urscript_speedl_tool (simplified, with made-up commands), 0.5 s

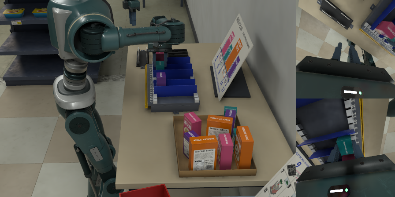R 37 831 1718, 0 100 0, -100 0 0, 39. L -96 695 1937, 0 100 0, 37 0 -93, 24. Base. Camera 1797, -1 51 86, 100 3 0

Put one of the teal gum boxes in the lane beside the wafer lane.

right: speedl(in_tool([0.000, 0.000, 0.001, 0.00, 0.00, 0.00]), a=5)
right: rq_move(102)
left: speedl(in_tool([0.000, 0.000, 0.000, 0.00, 0.00, 0.00]), a=5)
left: rq_move(199)
set_base([0.000, 0.000, 0.000])
